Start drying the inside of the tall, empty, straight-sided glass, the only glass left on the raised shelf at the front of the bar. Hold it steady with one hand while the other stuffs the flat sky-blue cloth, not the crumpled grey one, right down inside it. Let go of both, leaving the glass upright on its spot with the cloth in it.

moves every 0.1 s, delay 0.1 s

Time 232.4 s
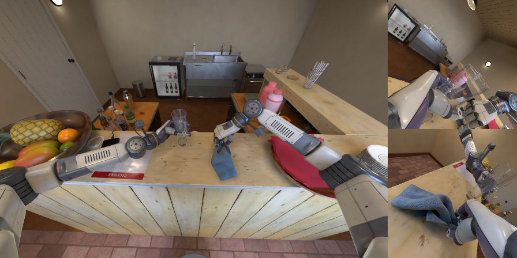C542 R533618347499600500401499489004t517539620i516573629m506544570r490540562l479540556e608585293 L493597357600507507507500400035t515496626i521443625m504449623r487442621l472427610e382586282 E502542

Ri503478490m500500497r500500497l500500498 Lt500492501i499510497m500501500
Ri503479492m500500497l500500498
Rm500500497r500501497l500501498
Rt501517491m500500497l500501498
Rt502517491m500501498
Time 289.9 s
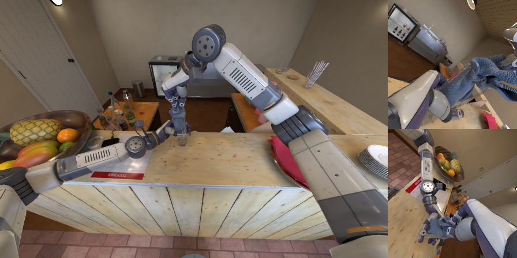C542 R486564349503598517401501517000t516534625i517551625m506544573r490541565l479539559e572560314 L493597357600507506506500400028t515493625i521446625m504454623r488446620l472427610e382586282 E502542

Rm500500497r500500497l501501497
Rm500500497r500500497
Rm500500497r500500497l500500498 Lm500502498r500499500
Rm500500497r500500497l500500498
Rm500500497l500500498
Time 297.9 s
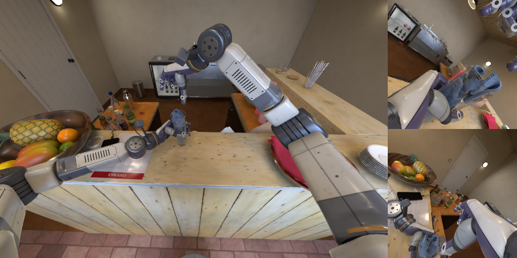C542 R480557359478597508422477559065t515492624i515601625m506544575r490540566l479539560e572562314 L493597357600507506506499400030t514494624i529442628m504456624r488445621l472427610e381585282 E502542

R492494508503513506500
R495497504
hold
hold
hold
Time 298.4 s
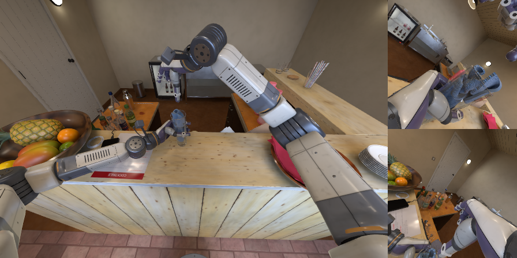C542 R477554362473595516435470570071t515488623i515606623m506544575r490540566l479539560e571562314 L493597357600507506506499400030t514494624i529442628m504456624r488445621l472427610e381585282 E502542

hold
hold
hold
hold
hold
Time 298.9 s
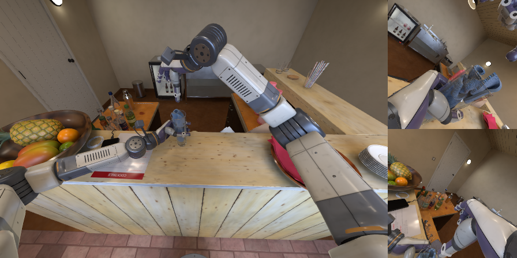C542 R477554362473595516435470570071t515488623i515606623m506544575r490540566l479539560e571562314 L493597357600507506506499400030t514494624i529442628m504456624r488445621l472427610e381585282 E502542

Lt503476499
hold
hold
hold
hold
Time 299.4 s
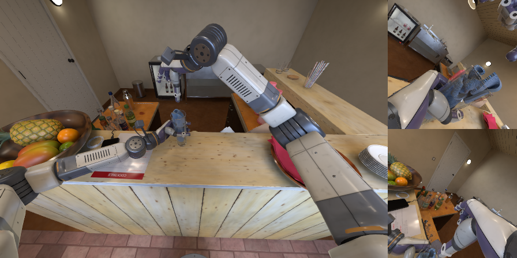C542 R477554362473595516435470570071t515488623i515606623m506544575r490540566l479539560e571562314 L493597357600507506506499400030t514494624i529442628m504456624r488445621l472427610e381585282 E502542

hold
hold
hold
hold
hold
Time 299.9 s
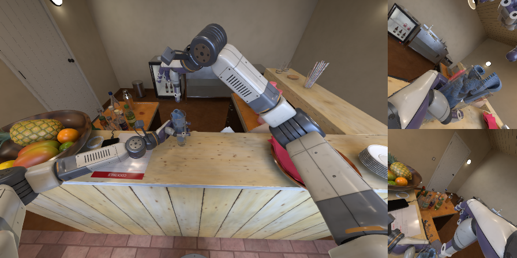C542 R477554362473595516435470570071t515488623i515606623m506544575r490540566l479539560e571562314 L493597357600507506506499400030t514494624i529442628m504456624r488445621l472427610e381586282 E502542

hold
hold
hold
hold
hold
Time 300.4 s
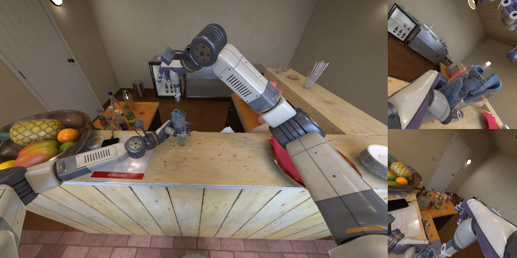C542 R477554362473595516435470570071t515488623i515606623m506544575r490540566l479539560e571562314 L493597357600507506506499400030t514494624i529442628m504456624r488445621l472427610e381586282 E502542

hold
hold
hold
hold
hold
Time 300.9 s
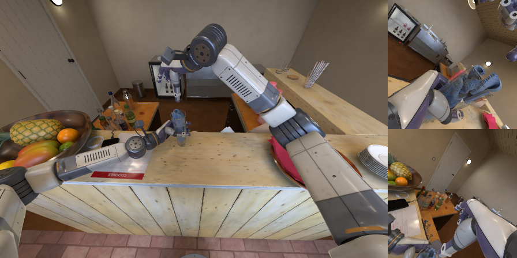C542 R477554362473595516435470570071t515488623i515606623m506544575r490540566l479539560e571562314 L493597357600507506506499400030t514494624i529442628m504456624r488445621l472427610e381586282 E502542

hold
hold
hold
L500500502
L500500503
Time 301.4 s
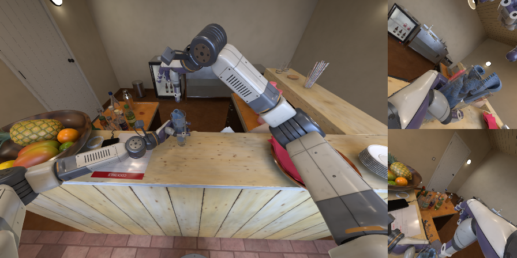C542 R477554362473595516435470570071t515488623i515606623m506544575r490540566l479539560e571562314 L493597357600507506506499400030t514494624i529442628m504456624r488445621l472427610e381586282 E502542

L500500504
L501500504
L501500505
L500500504
L500500503
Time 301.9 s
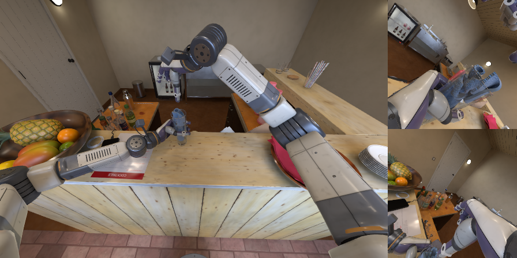C542 R477554362473595516435470570071t515488623i515606623m506544575r490540566l479539560e571562315 L493597358600507506506499400030t514494624i529442628m504456624r488445621l472427610e382586283 E502542

hold
hold
hold
hold
hold
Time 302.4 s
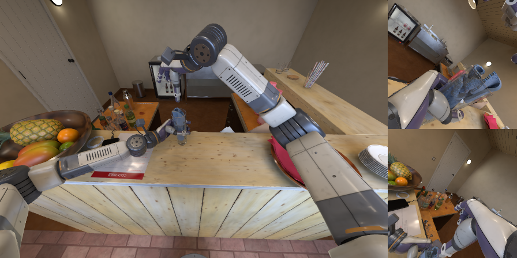C542 R477554362473595516435470570071t515488623i515606623m506544575r490540566l479539560e571562315 L493597359600507506507499400030t515494624i529442628m504456624r488445621l472427610e382586283 E502542

hold
hold
hold
hold
hold
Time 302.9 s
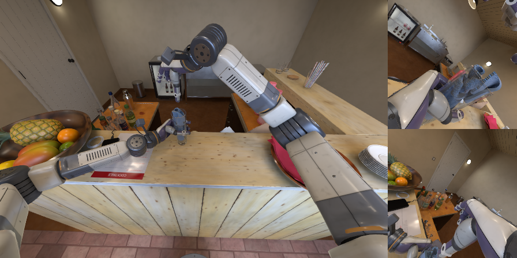C542 R477554362473595516435470570071t515488623i515606623m506544575r490540566l479539560e571562315 L493597359600507506507499400030t515494624i529442628m504456624r488445621l472427610e382586283 E502542

R495510493500501500500
R491520486
R491526487
R496523495e504511498
R500520504
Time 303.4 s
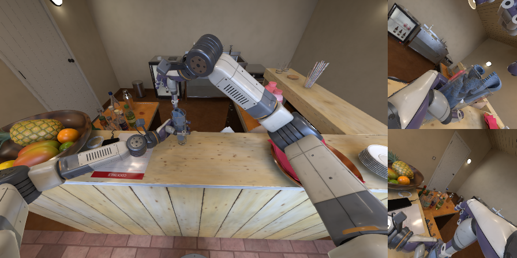C542 R475560358473595516436470570071t515488623i515606623m506544575r490540566l479539560e571566314 L493597359600507506507499400030t515494624i529442628m504456624r488445621l472427610e382586283 E502542

R502516511
R502514514
R502513515
R502516514
R502518512
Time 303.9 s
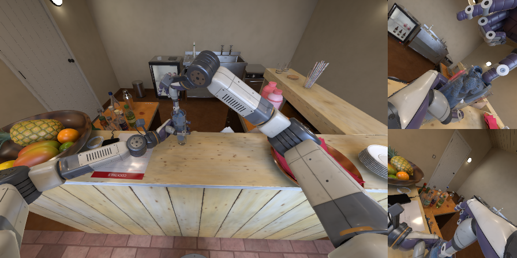C542 R475568362473595516436470570071t515488623i515606623m506544575r490540566l479539560e572570313 L493597359600507506507499400030t515494624i529442628m504456624r488445621l472427610e382586283 E502542

R502520509
R502521506
R501520504
R501518502
R501512501t498501500
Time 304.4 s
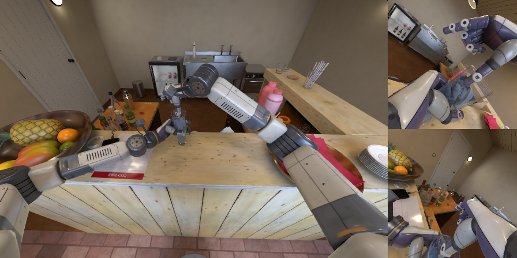C542 R476578366473595516436470571073t517487623i515606623m506544575r490540566l479539560e573576312 L493597359600507506506499400030t515494624i529442628m504456624r488445621l472427610e382586283 E502542

hold
Rt497501500
hold
hold
hold
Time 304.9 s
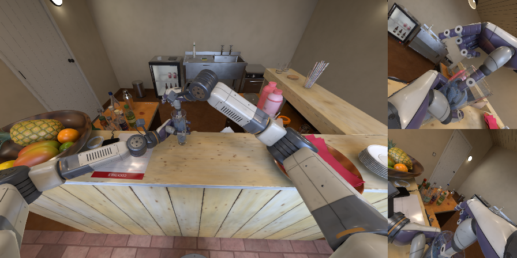C542 R476580366473595516436470571072t516487623i515606623m506544575r490540566l479539560e573577312 L493597359600507506506499400030t515494624i529442628m504456624r488445621l472427610e382586283 E502542

Rt497502500
hold
hold
Rt497502500
Rt497502500
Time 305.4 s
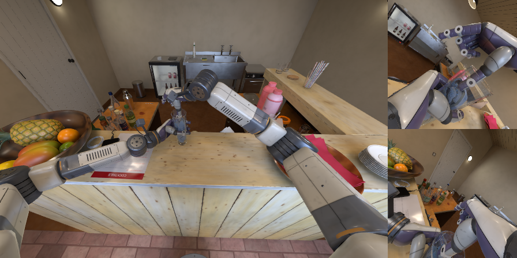C542 R476580366473595516436470571072t515488623i515606623m506544575r490540566l479539560e574577312 L493597359600507506506499400030t515494624i529442628m504456624r488445621l472427610e382586283 E502542

Rt497503500
Rt498504500
R500503500
R500508500
R500507499t498503501
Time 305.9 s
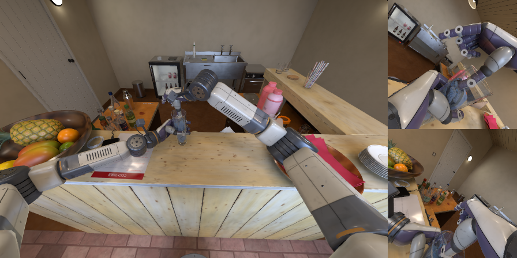C542 R476581366473595516436470571069t515491622i515606623m506544575r490540566l479539560e574577312 L493597359600507506506499400030t515494624i529442628m504456624r488445621l472427610e382586283 E502542

R501501500
R501489500t499502501
R501479500
R501469500
R500463500t501497500
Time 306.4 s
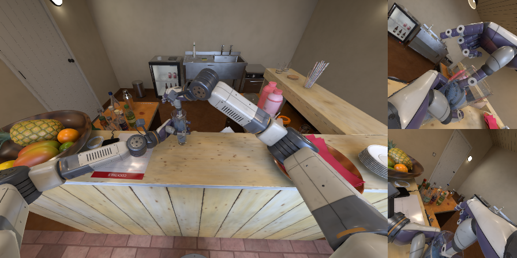C542 R476578366473595516436470571067t514493623i515606623m506544575r490540566l479539560e574576312 L493597359600507506506499400030t515494624i529442628m504456624r488445621l472427610e382586283 E502542

R500461500t501495499
R500467499
R500477500e498482503
hold
R500497501
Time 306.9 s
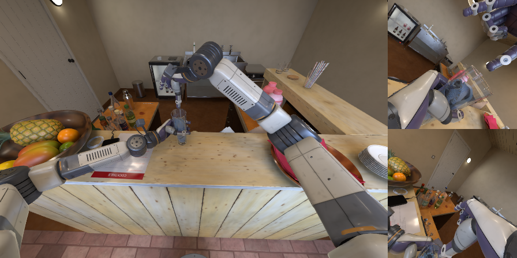C542 R477562366473595516436470570071t515488623i515606623m506544575r490540566l479539560e571567314 L493597359600507506506499400030t515494624i529442628m504456624r488445621l472427610e382586283 E502542

hold
hold
hold
R500500500
hold
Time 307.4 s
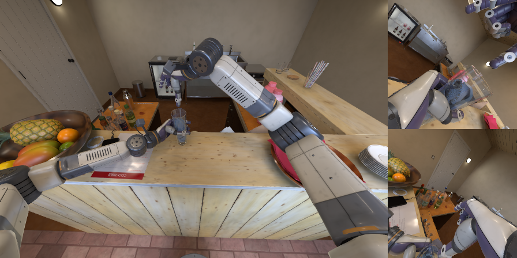C542 R477561366473595516436470570072t515488623i515606623m506544575r490540566l479539560e571565314 L493597359600507506506499400030t515494624i529442628m504456624r488445621l472427610e382586283 E502542

hold
hold
hold
hold
hold
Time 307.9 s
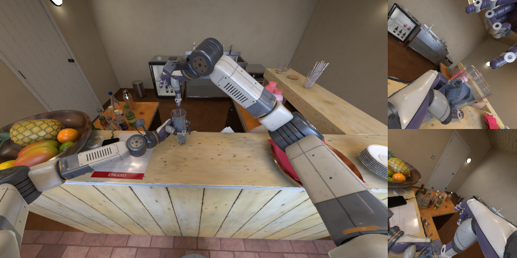C542 R477561366473595516436470570072t515488623i515606623m506544575r490540566l479539560e571565314 L493597359600507506507499400030t515494624i529442628m504456624r488445621l472427610e382586283 E502542

hold
hold
hold
hold
hold
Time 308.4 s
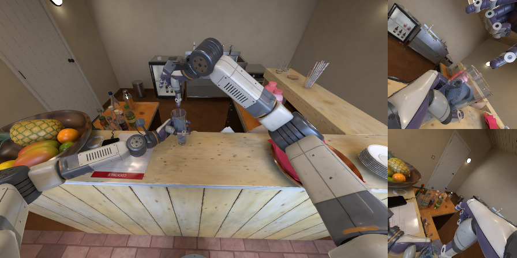C542 R477561366473595516436470570072t515488623i515606623m506544575r490540566l479539560e571565314 L493597359600507506506499400030t515494624i529442628m504456624r488445621l472427610e382586283 E502542

hold
hold
R503492499 Li491520493
R506483498 Lt501482500i492514496m500494502r499493502l500496500
R510479497 Lt500499502i495490501m497471506r499472505l500485499
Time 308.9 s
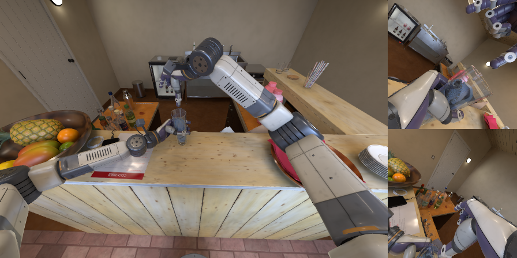C542 R477561366473595516436470570072t515488623i515606623m506544575r490540566l479539560e572565314 L493597359600507506507499400030t515494624i528442628m504456624r488445621l472427610e382586283 E502542

R512481496 Lt501514500i497462499m497447504r500460502l499475496
R513484495 Lt501514500i499460498m500450501r501460499l500476493
R515486494 Lt501514498i498460493m501470497r500476497l500484493
R517489493 Li498479494r500487498
R519491492 Lt500503499i498492497m502492497
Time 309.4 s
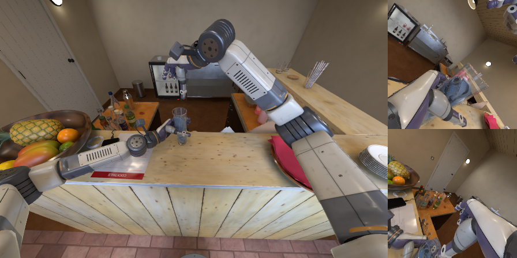C542 R483552363473595516436470570072t515488623i515606623m506544575r490540566l479539560e575561314 L493597359600507506506500400093t515509624i523401626m502401628r488399623l472400605e383586283 E502542

R521493491 Li499500500m502494498r500497499
R522494490
R522495491
R521495491
R521494491
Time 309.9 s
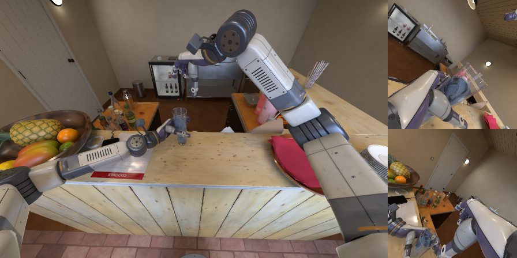C542 R492548360473595516436470570072t515488623i515606623m506544575r490540566l479539560e583561312 L493597359600507506506500400096t515512623i521394624m504394625r487393622l473399604e382587283 E502542

R521494491
R522494491
R522495491
R522495491
R520494491
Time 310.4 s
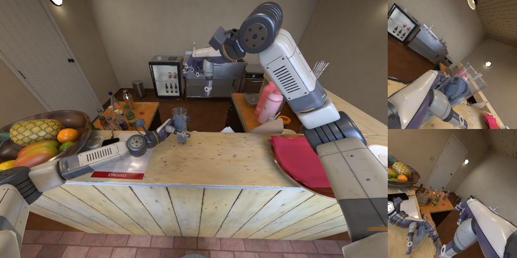C542 R503545355473595516436470570072t515488623i515606623m506544575r490540566l479539560e591561309 L493597359600507506506500400096t515512623i521394624m504394625r487393621l473399604e383587283 E502542

R513496494
hold
hold
hold
hold
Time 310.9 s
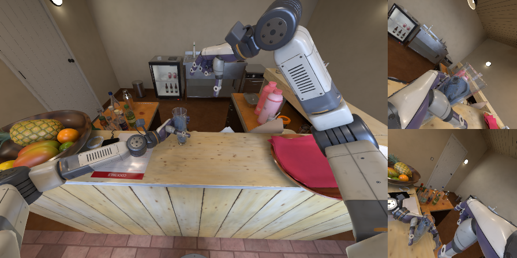C542 R509544352473595516436470570072t515488623i515606623m506544575r490540566l479539560e595561307 L493597359600507506506500400096t515512623i521394624m504394625r487393621l473399604e382587283 E502542

hold
L497499497
L491498495
L483497493
L477496494
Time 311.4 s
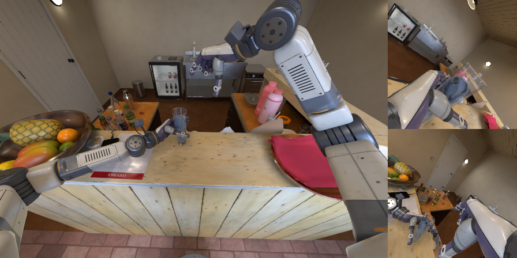C542 R509544352473595516436470570072t515488623i515606623m506544575r490540566l479539560e595561307 L492597358600507506506500400096t515512623i521394624m504394625r487393621l473399604e381586282 E502542

L472493494
L468490496
L466484497
L465478498
L466471498
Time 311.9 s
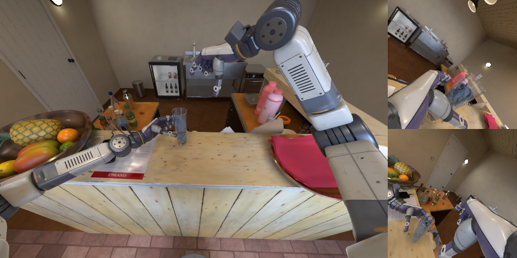C542 R509544352473595516436470570072t515488623i515606623m506544575r490540566l479539560e595561307 L478593356600507506506500400096t515512623i521394624m504394625r487393621l472399604e375587271 E502542

L468469498
L473472498
L480479499
L489488500
hold
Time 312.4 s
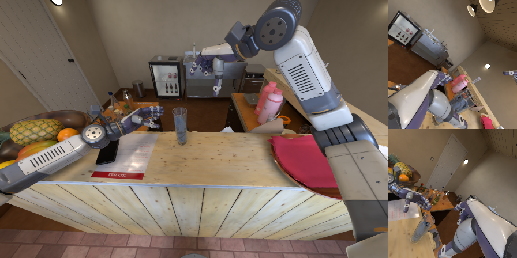C542 R509544352473595516436470570072t515488623i515606623m506544575r490540566l479539560e595561307 L464580355600507506506500400096t515512623i521394624m504394625r487393621l473399604e369580262 E502542

L500499500
hold
hold
R500500500
hold
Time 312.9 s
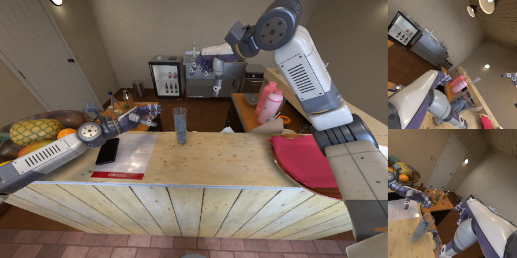C542 R509544352473595516436470570072t515488623i515606623m506544575r490540566l479539560e595561307 L463578355600507506506500400096t515512623i521394624m504394625r487393621l473399604e368580261 E502542

hold
hold
hold
hold
hold
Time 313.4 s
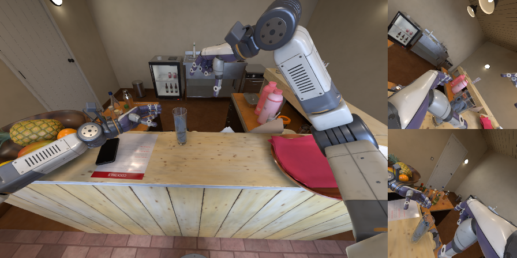C542 R509544352473595516436470570072t515488623i515606623m506544575r490540566l479539560e595561307 L463578355600507506506500400096t515512623i521394624m504394625r487393621l473399604e368580261 E502542

hold
hold
hold
hold
hold
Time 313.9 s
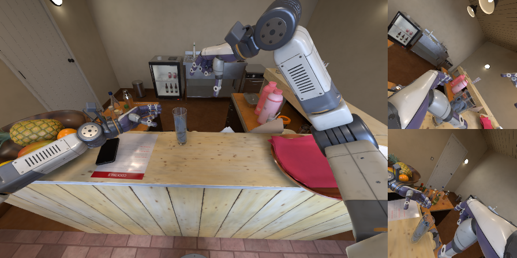C542 R509544352473595516436470570072t515488623i515606623m506544575r490540566l479539560e595561307 L463578355600507506506500400096t515512623i521394624m504394625r487393621l473399604e368580261 E502542

hold
hold
hold
hold
hold
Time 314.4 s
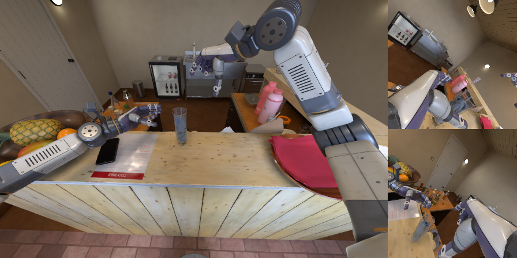C542 R509544352473595516436470570072t515488623i515606623m506544575r490540566l479539560e595561307 L463578355600507506506500400096t515512623i521394624m504394625r487393621l473399604e368580261 E502542

hold
hold
hold
hold
hold
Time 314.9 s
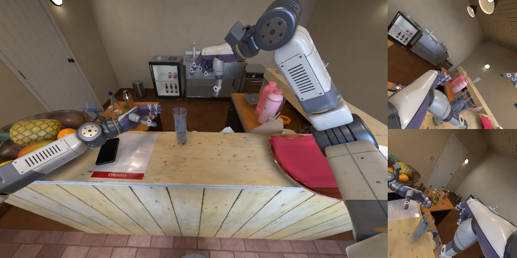C542 R509544352473595516436470570072t515488623i515606623m506544575r490540566l479539560e595561307 L463578355600507506506500400096t515512623i521394624m504394625r487393621l473399604e368580261 E502542

hold
hold
hold
hold
hold
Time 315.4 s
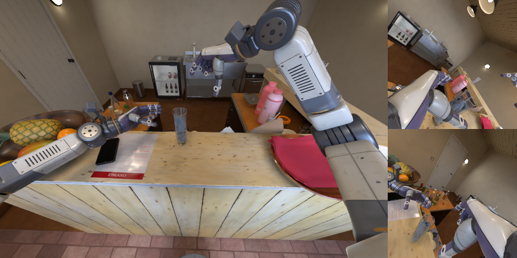C542 R509544352473595516436470570072t515488623i515606623m506544575r490540566l479539560e595561307 L463578355600507506506500400096t515512623i521394624m504394625r487393621l473399604e368580261 E502542

hold
hold
hold
hold
hold
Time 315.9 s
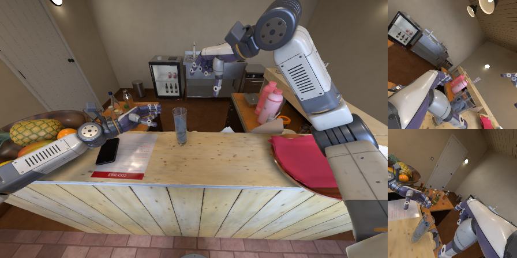C542 R509544352473595516436470570072t515488623i515606623m506544575r490540566l479539560e595561307 L463578355600507506506500400096t515512623i521394624m504394625r487393621l473399604e368580261 E502542

hold
hold
hold
hold
hold
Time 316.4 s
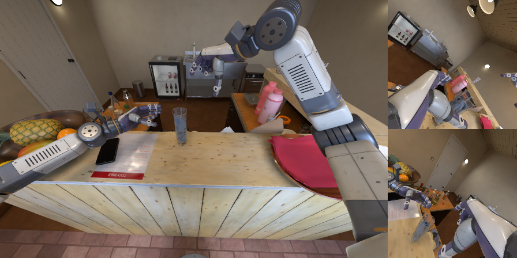C542 R509544352473595516436470570072t515488623i515606623m506544575r490540566l479539560e595561307 L463578355600507506506500400096t515512623i521394624m504394625r487393621l473399604e368580261 E502542

done
